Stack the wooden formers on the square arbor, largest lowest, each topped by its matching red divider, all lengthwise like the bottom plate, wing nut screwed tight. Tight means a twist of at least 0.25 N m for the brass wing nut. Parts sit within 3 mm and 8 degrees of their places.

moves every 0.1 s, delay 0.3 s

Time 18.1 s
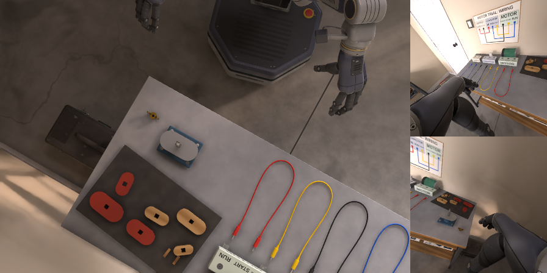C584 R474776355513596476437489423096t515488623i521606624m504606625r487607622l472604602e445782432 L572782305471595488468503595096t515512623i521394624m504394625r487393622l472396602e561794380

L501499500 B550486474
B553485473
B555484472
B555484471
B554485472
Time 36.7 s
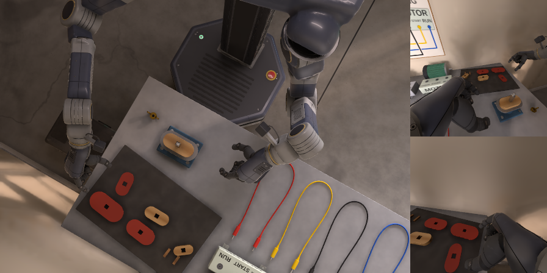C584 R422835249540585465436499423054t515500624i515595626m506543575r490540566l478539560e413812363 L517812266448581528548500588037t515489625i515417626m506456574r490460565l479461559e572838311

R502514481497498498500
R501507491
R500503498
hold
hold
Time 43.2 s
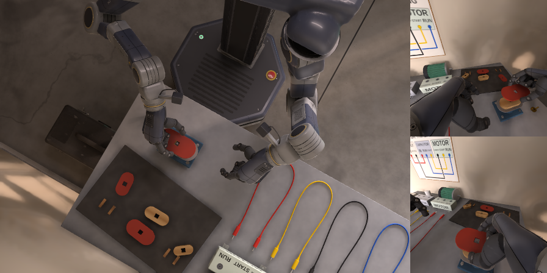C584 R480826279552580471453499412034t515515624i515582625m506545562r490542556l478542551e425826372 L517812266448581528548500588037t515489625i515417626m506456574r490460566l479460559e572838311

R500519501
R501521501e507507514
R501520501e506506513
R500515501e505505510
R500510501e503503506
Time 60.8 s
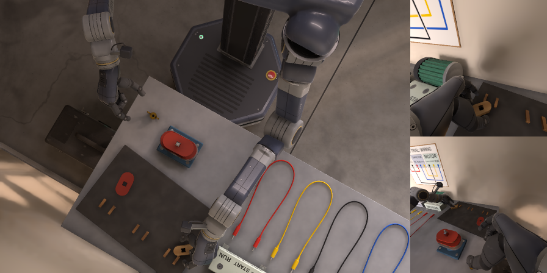C584 R450811304554578469452498412042t515507624i515586626m506543574r490540566l478539558e422825400 L484846200445583493487500599032t515485624i515420626m506456574r490460566l479460559e556828290

hold
L500504501t500494500i500505500
L500510501
L501511501i500505500
L501510501t500496500i500505500
L501508501t500497500i500505500
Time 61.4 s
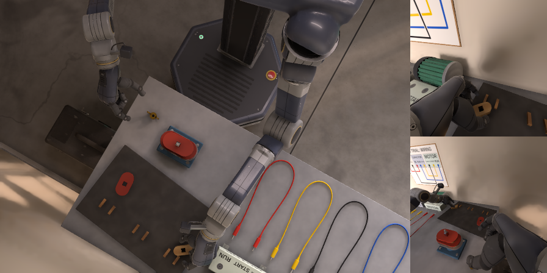C584 R451811304554578469452498412042t515507624i515586626m506543574r490540566l479539559e422825400 L484848200445583492487500599029t515483624i515423626m506456574r490460566l479460559e555828291

L500506501t500497500i500505500
L500504501t500496500i500505500
L500502500t500496500i500505500
Lt500496500i500506500
L501499501t500496500i500506500
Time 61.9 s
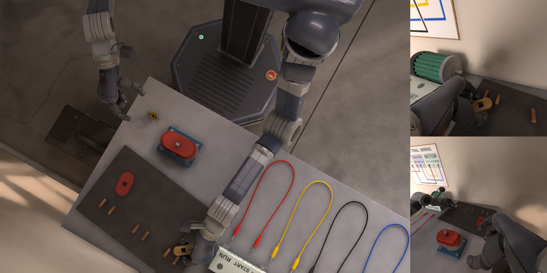C584 R451811304554578469452498412042t515507624i515586626m506543574r490540566l479539559e422825400 L484853200445583492487500599019t515477624i515430626m506456574r490460566l479460559e555829292

Lt499500500i500502500
L501497501t500492498i501509497m500500499r500500499l500500499e503498497
L501487504t501483495i502517494m500500497r500500497l500500497
L500475510500502500500t502476493i503522492
L500472523500506500500m500500497r500500497
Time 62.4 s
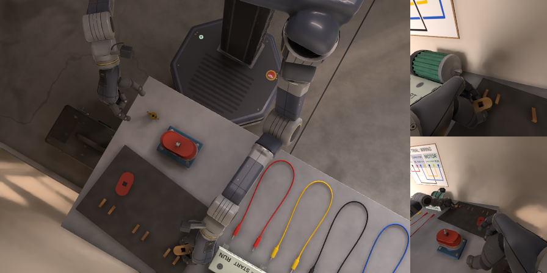C584 R451811304554578469452498412042t515507624i515586626m506543574r490540566l479539559e422825400 L484853200445583492487500599014t515475625i515434626m506456574r490460566l479460559e556829292

L499474537500509500500t503477493m500500497r500500497l501499498
L498478546500511500500i504522492m500500497l501499498
L498480549501512500500m500500497r500500497l501499498
L498481550501512500500m500500497r500499497l500500498
L497481550500513500500
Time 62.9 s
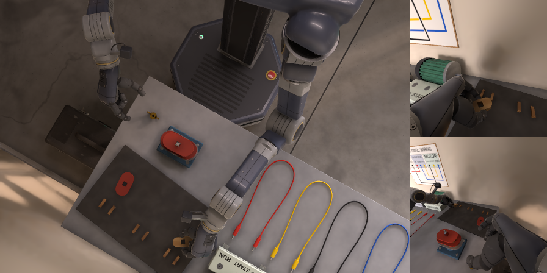C584 R451811304554578469452498412042t515507624i515586626m506543574r490540566l479539559e422825400 L483841212444583497496501600012t515473624i515436625m507456570r490460562l479460556e559832296

L498481549500513500500m500500497r500499497l500500498e506505512
L498481549501512500500e505504509
L498481550501512500500e503504508
L497481550501513500500m500499498r500499499l500499499
L497482551501513500500
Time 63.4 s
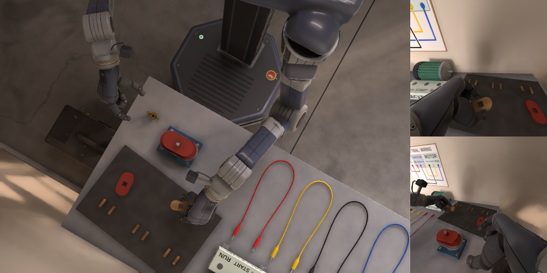C584 R451811304554578469452498412042t515507624i515586626m506543574r490540566l479539559e422825400 L482831239445583509518501598012t515473624i516436625m507456565r490459558l479459553e562836304

L497484551501513500500
L497489549500512500500r499498499l500500499
L498494545500511500500
L499499533501508500500
L499501520501505500500
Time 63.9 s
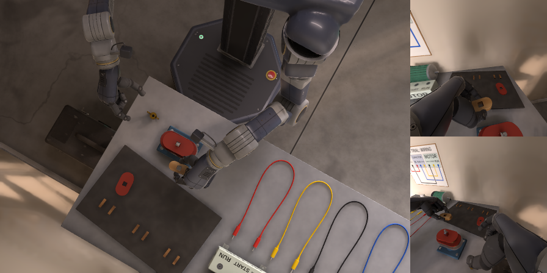C584 R451811304554578469452498412042t515507624i515586626m506543574r490540566l479539559e422825400 L481821266448583522540501592012t515473624i516436625m507455563r490458556l478458552e562838309

L500500510
L501500503500501500500
hold
hold
hold
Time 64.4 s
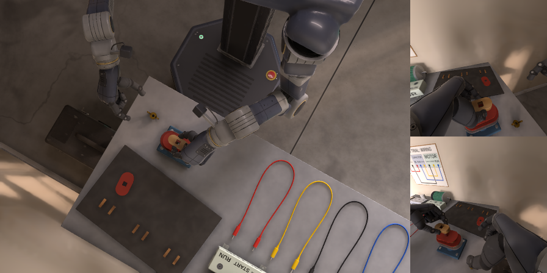C584 R450811304554578469452498412042t515507624i515586626m506543574r490540566l479539559e422825400 L481821279451583527549500587012t515473624i516436625m507455563r490457556l478458551e562839313

L500506500501500500500
L499512500502500500500
L499513500
L500511501
L501511501
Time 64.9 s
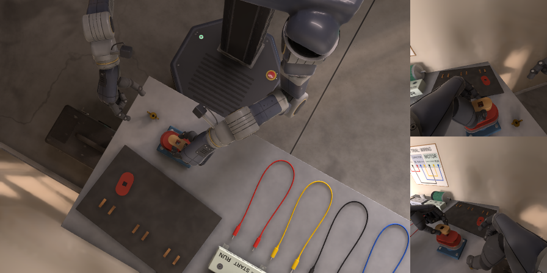C584 R451811304554578469452498412042t515507624i515586626m506543574r490540566l479539559e422825400 L480824278451582529549499587012t515473624i516436625m507455563r490457556l478458551e562840316

L501512501
L501511501
L501507501
L501503501
L501501501
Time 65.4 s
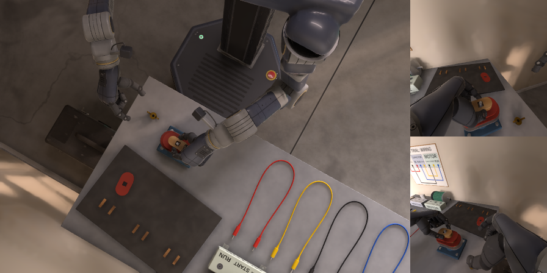C584 R450811304554578469452498412042t515507624i515586626m506543574r490540566l479539559e422825400 L480830278451582529549499587012t515473624i516436625m507455563r490457556l478458551e563842323

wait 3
Rt500498500i500503500
Rt500492501i500509500
Rt500485500i500516499
Rt500483499i501516498
Rt500488498
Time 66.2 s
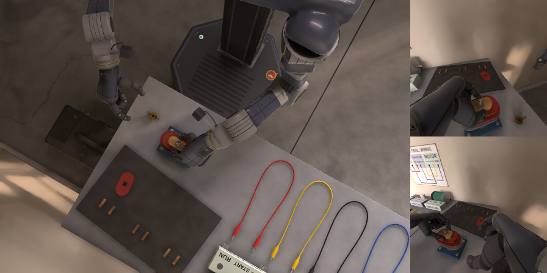C584 R450811304554578469452498412043t515507624i515588626m506543574r490540566l479539559e422825400 L480831278451582529549499587012t515473624i516436625m507455563r490457556l478458551e563842324

hold
hold
hold
R500504495501505500500t500504501i499496501 L501499501t502483495i502517495
R498508488502511501500t500511501i499489501 L503497500t501494499i501506499
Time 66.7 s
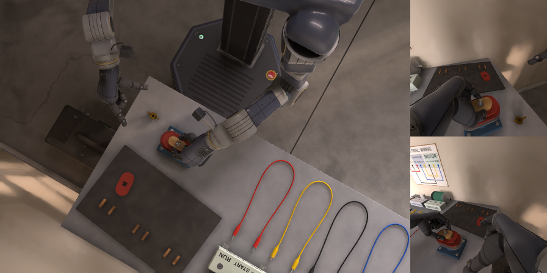C584 R450811304554578469452498412071t515488623i516605624m506543574r490540566l479539559e422825400 L480831278451582529549499587012t515473624i516436625m507455563r490457556l478458551e563842324

R498512482502515501500t500512501i500489501 L510489497t500501500i500499500
R497514479503517501500t500512499i500487496 L520480492t500503500i500499500
R497515478503518501500t500510494i500488489 L532474489t499504500i500498499
R498515477503518501500t500512487i501486483 L541474487t500506500i500495500m500500501r500501501l500500501
R497515477503519501500t500512484i500494490 L546477487t500506500i500492500m500501505r500502504l500501504
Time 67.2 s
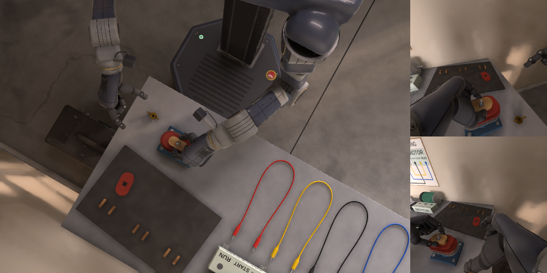C584 R449816298548580463438501422054t515499624i515594625m506543574r490540566l479539559e422826393 L482828277451582529549499587014t516473624i516433626m507455563r490457556l478458551e563841320

R496515478503519502500t500505491i501497493e500498469 L548480488501500500500m500502507r500501503l500501503e513494484
R496515478503518502500t500502496i500501500e500496469 L546482489m500502508r500501506l501502505
R496515477503518501500t500503500i500496499m500500499r500500499e502495467 L542484489i499498500m500500506l501500503
R496515477503519501500t500502497i500499498m500501500r499500500e504495466 L531489492r500500504l500500503
R496515477503519501500t500503501i500496499m500500499r500500499e506494465 L519493496m500499502r500500502l500500502
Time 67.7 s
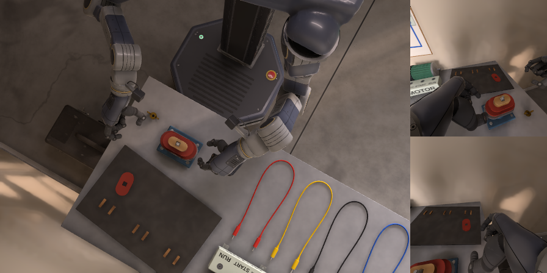C584 R446824284532583454415503448031t516514609i516579609m506543574r490540566l479539559e423826378 L505816270451582529548499588024t515480624i516426626m507457569r490458559l478460554e568839312

R496515477503518501500t500507499i501493497m500500497r500500497l500500498e507493465 L508496499r500500502
R496515478503518501500t500499499i500501500m500500501r500500501l500500501e509492466 Ll501500501
R496515478503519501500m500500501r500500501l500500501e511491466 Lr500500502l501500501
R497515477503519501500
R496515477503518501500i500502500 Lr500501501
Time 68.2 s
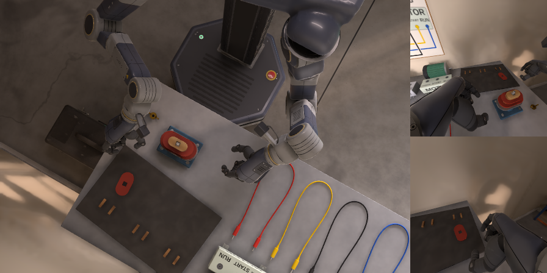C584 R443833271514586452402504480023t516520609i517573607m506543572r490540564l479539558e426823359 L517811267451582529549498587025t515481624i515425626m507456573r490459564l478460558e571837309

R496516477503518501500 Ll500501501
R496516478503518501500
R496516478503518501500
R496516480503517501500
R497516483503516501500
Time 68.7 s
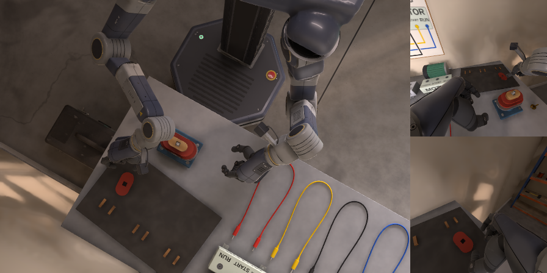C584 R440842258496589456401503516030t516516607i516578608m506543574r490540566l479539560e435817341 L517811267451582529549498587025t515481624i515425626m507456574r490460566l478461559e571837308

R498512489502511501500
R498507495501507500500
R498503499 L500499502
hold
hold
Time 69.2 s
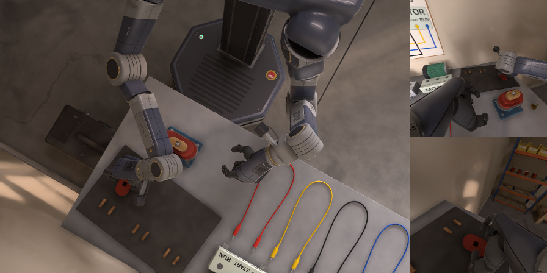C584 R438850249483591463409500542030t516516607i516578608m506543574r490540566l479539560e446810329 L517812266451582529549498587025t515481624i515425626m507456574r490460566l478461560e571837308

hold
hold
R500505501
R499510501
R499511501
R499510502
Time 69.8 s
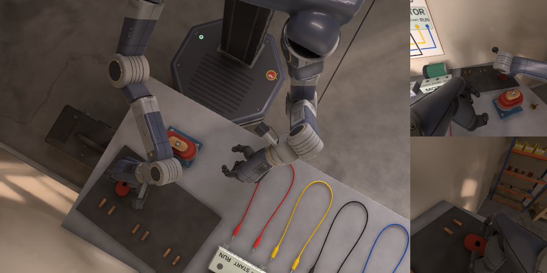C584 R437851248483592464410500543030t516516607i516578608m506543574r490540566l479539560e446810329 L517811267451582529549498587025t515481624i515425626m507456574r490460566l478461560e571837309

R500508502
R500506501
R499504501
R499502501
hold
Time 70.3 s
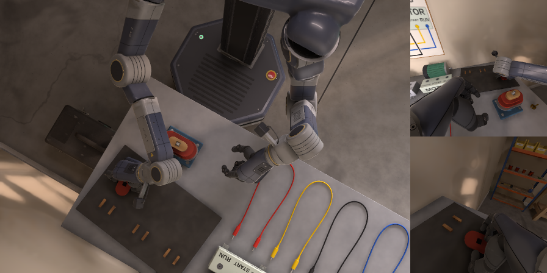C584 R437857248483592464410500543030t516516607i516578608m506543574r490540566l479539560e448811329 L517811267451582529549498587025t515481624i515425626m507456574r490460566l478461560e571837308

R500500501
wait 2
Rt501505499i501495500
R500501502
Ri500495500
Rt500503500i500495500
Rt500499500i500499500
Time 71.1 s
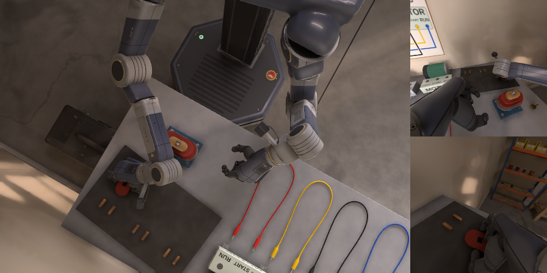C584 R437858248483592464410500543026t516518607i517576608m506543574r490540566l479539560e448812329 L517811267451582529549498587025t515481624i515425626m507456574r490460566l478461560e571837308

Rt500502500i501496499m500500499r500500499l500500499
Rm500500497r500500497l500500498
Rt500504499l500500497
Rm500500497r500500497
R499500501t500505499i500495499m500500498r500501498l500501498
R499498501m500500497r500501498l501501498
R499496501t500506499i501494499m500500497r500500497l501501498e497496498
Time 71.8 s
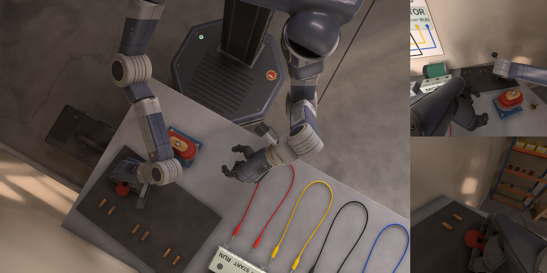C584 R437858249483592464410500543023t517520606i517572608m506544571r490540563l478539557e448812329 L517811267451582529549498587025t515481624i515425626m507456574r490460566l478461560e571837308

R500493501i501494498m500500497r500500497l501501498
R500491501t500505498i501495498m500500497l500500498
R501488502500498500500m500500497r500501498l500500498
R503485504500496500500l500500498
R508482508499492500500t500504499m500501498r499501498l500501498
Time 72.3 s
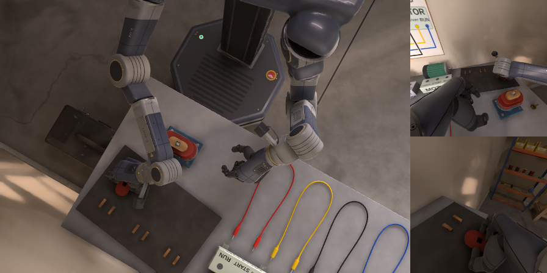C584 R437856248483592464410500543022t517520607i517572608m506544567r490541559l479541554e447811329 L517811267451582529549498587025t515481624i515425626m507456574r490460566l478461560e571837308

R513480512500486500500
R516480514500482500500
R517483514500481500500t500505498i501494498r500501499
R517485514500481500500t500506498i501493498m500500499e485506515
R517486514500481500500t500507498i501492497
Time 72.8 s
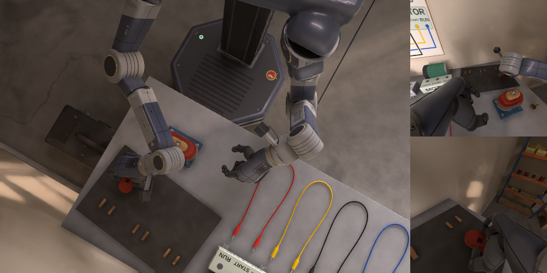C584 R443846252490591461403500524023t517521607i517572608m506545564r490542557l478542552e440814335 L517811267451582529549498587025t515481624i515425626m507456574r490460566l478461560e571837308

R517487514500482500500t500508498i501491497
R517486513500482500500t500507498i501492497
R517485513500481500500t500506498i501493498r500501499l500500499
R517485513500481500500t500504498i501495498e488501511
R518486513500481500500e489499509
